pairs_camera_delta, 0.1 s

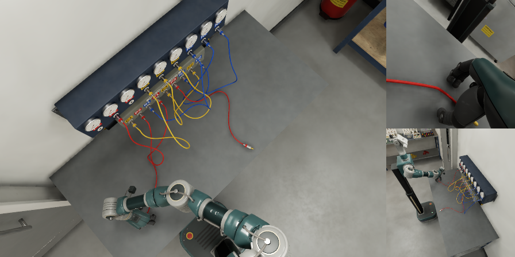R -218 394 1253, 6 15 99, 82 55 -13, 49, tips 16 14 123, 23 81 125, 6 76 123, -10 40 66, -22 39 59. Base. Camera 1322, 0 -22 -97

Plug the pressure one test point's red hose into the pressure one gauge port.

position x=+3 y=+11 z=-2 rotation rx=+0.2 ry=+0.2 rz=-0.1 grip=-37 thumb thumb_x=+1 thumb_y=+31 thumb_z=-5 index index_x=+0 index_y=-15 index_z=-1 middle middle_x=+0 middle_y=-12 middle_z=-1 ring ring_x=+0 ring_y=+0 ring_z=-3 little little_x=+1 little_y=+0 little_z=-3 | base forward=+0 left=+0 turn_left=+0.0
